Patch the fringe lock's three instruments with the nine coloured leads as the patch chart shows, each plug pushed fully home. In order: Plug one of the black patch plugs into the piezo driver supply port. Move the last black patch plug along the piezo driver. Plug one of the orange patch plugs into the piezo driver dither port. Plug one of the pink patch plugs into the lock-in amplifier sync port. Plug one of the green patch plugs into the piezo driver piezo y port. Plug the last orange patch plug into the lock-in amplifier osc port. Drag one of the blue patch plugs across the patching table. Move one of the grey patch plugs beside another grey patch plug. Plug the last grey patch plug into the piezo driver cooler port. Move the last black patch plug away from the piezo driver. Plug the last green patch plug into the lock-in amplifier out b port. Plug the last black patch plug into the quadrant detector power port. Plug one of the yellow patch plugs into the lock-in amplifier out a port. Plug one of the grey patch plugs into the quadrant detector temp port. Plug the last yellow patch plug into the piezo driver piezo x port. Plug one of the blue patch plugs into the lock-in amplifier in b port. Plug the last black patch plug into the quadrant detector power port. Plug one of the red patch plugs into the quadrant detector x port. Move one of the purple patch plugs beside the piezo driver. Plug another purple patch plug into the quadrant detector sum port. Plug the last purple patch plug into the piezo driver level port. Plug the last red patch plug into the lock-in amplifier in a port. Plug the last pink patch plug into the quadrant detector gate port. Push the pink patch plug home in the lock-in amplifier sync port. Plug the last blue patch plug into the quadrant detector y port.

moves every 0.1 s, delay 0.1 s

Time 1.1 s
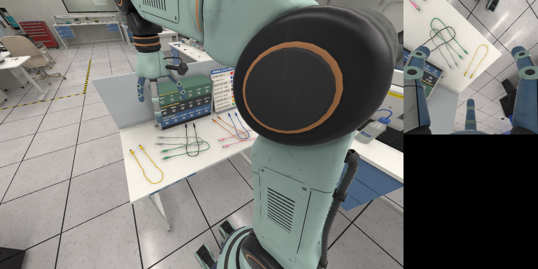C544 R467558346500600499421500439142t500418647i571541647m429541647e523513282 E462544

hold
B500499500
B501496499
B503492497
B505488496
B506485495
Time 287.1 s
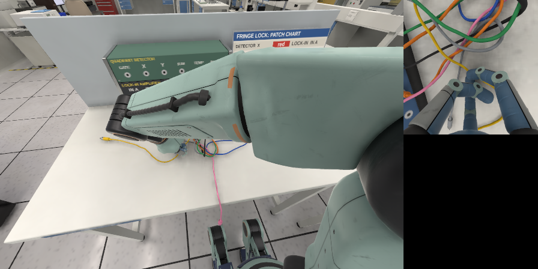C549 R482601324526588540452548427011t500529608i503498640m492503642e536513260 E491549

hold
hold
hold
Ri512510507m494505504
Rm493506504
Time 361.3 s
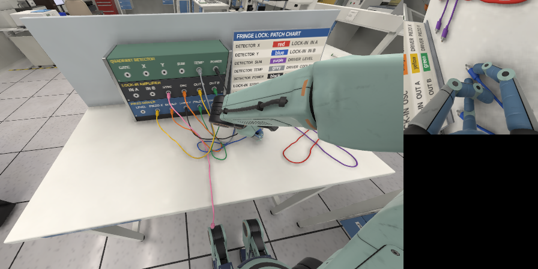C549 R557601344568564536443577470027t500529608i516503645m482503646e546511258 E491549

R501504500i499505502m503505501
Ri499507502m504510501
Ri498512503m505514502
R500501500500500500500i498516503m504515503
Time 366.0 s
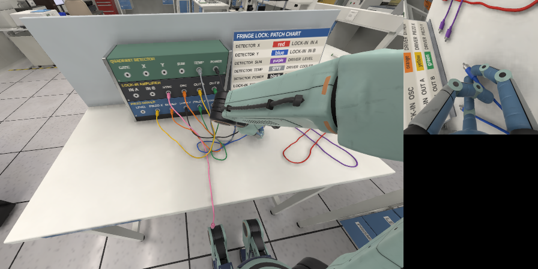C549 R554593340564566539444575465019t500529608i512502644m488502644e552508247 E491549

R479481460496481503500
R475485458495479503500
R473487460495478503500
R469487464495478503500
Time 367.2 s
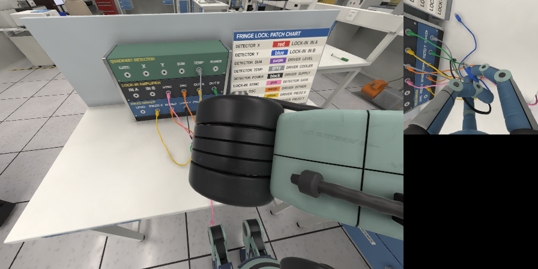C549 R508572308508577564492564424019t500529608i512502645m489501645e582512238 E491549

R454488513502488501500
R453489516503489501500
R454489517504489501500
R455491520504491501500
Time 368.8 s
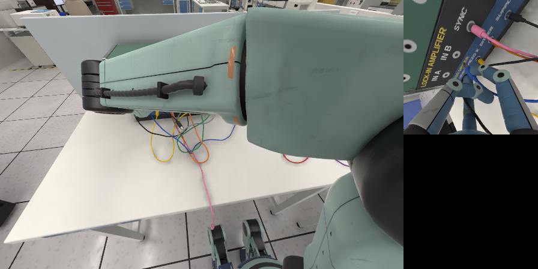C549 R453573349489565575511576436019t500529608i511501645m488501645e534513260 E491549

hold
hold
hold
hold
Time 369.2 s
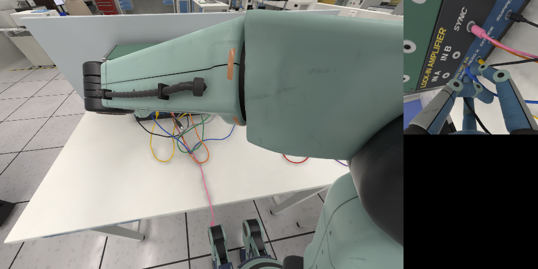C549 R453573349489565575511576436019t500529608i511501645m488501645e534513260 E491549

hold
hold
hold
hold
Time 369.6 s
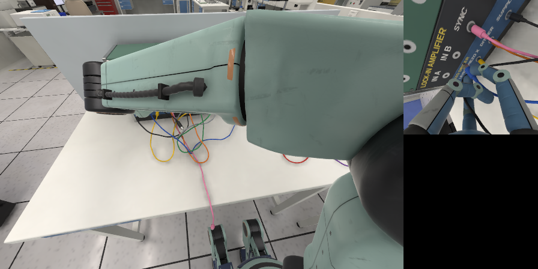C549 R453573349489565575511576436019t500529608i511501645m488501645e534513260 E491549

hold
hold
hold
hold
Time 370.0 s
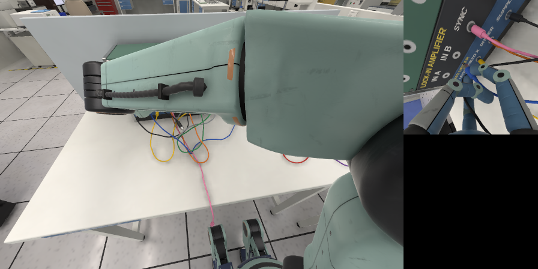C549 R453573349489565575511576436019t500529608i511501645m488501645e534513260 E491549

hold
hold
hold
hold
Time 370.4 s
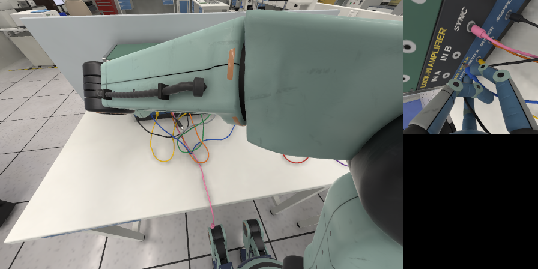C549 R453573349489565575511576436019t500529608i511501645m488501645e534513260 E491549

hold
hold
hold
hold
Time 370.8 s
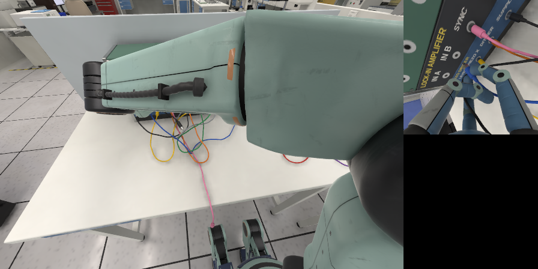C549 R453573349489565575511576436019t500529608i511501645m488501645e534513260 E491549

hold
hold
hold
hold
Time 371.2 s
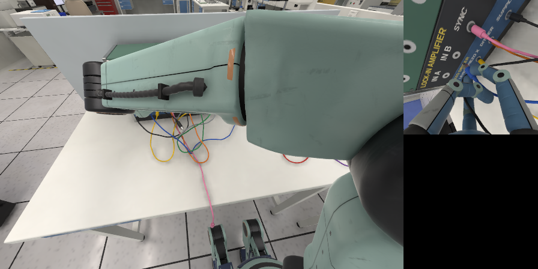C549 R453573349489565575511576436019t500529608i511501645m488501645e534513260 E491549

hold
hold
hold
hold
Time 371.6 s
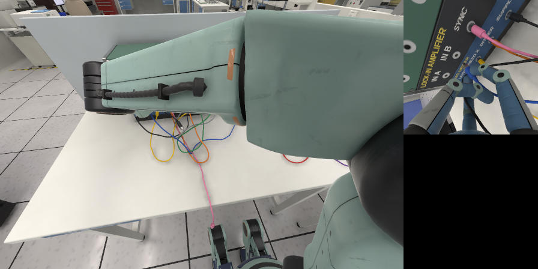C549 R453573349489565575511576436019t500529608i511501645m488501645e534513260 E491549

hold
hold
hold
hold
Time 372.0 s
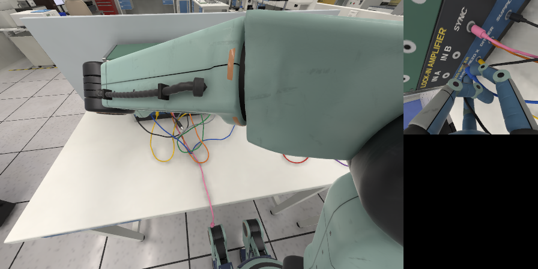C549 R453573349489565575511576436019t500529608i511501645m488501645e534513260 E491549

hold
hold
hold
Ri491501498m508501499
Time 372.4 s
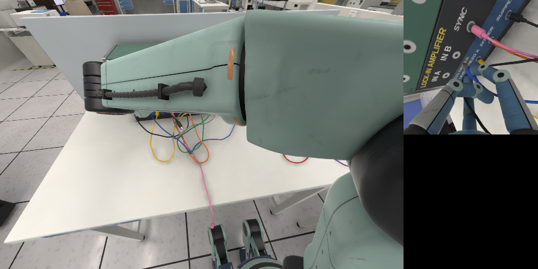C549 R453573349489565575511576436019t500529608i511501645m488501645e534513260 E491549

Ri481496489m519496489
hold
Ri482496489m519494488
Ri482499491
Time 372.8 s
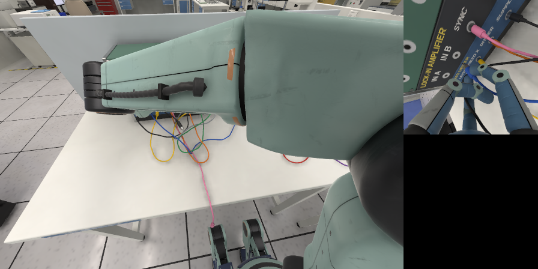C549 R453573349489565575511576436018t500529608i511498644m489502645e534513260 E491549

Ri483502493
Ri484504494
hold
hold
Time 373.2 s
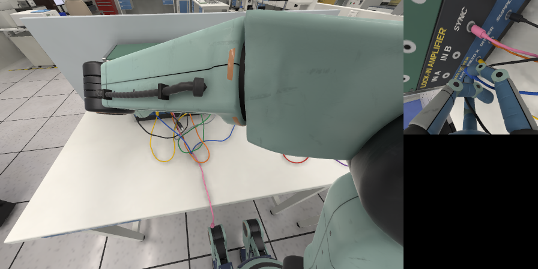C549 R453573349489565575511576436018t500529608i510497643m489503646e534513260 E491549

hold
R500498503498506500500
R501496507495510500500
R500496509495510500500
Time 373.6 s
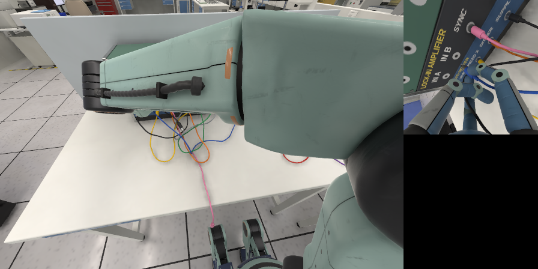C549 R453572350493566575507575434018t500529608i510497643m489503646e531515262 E491549

R500497509497507501500
R499498507498504501500
R499499505
R499500505
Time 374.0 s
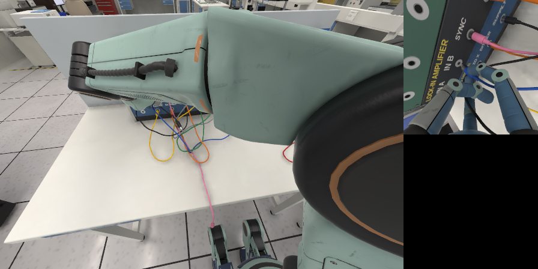C549 R453571353499570572500572430018t500529608i510497643m490503646e528516264 E491549

R500500505
R499499505
R499498504
hold
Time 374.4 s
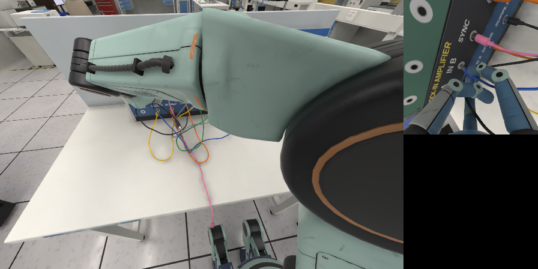C549 R453571355499570572500572430018t500529608i510497644m490504646e527517265 E491549

hold
hold
hold
hold
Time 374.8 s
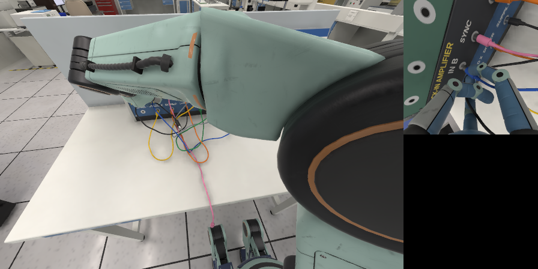C549 R453570355499570572500572430018t500529608i510498644m490504646e527517265 E491549

hold
R499501504
R499501506
hold
